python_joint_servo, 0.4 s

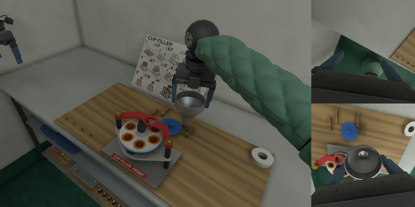R joints 125 64 -111 109 -74 95 37, 694 -402 256, 0 -1 -100, 11 -99 1, 99. L joints 114 64 -101 107 103 -97 43, 714 404 238, 0 0 -100, 0 -100 0, 110. Torso joints 526. Base. Camera 167 -450 647, 75 24 -62, 33 -94 4
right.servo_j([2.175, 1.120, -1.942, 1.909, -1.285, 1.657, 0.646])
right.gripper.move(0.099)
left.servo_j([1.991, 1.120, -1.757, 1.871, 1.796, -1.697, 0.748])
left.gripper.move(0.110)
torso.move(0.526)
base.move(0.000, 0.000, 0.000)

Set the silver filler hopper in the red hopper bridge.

right.servo_j([2.179, 0.999, -1.918, 1.994, -1.216, 1.603, 0.835])
right.gripper.move(0.091)
left.servo_j([1.992, 1.120, -1.757, 1.871, 1.797, -1.698, 0.748])
torso.move(0.525)
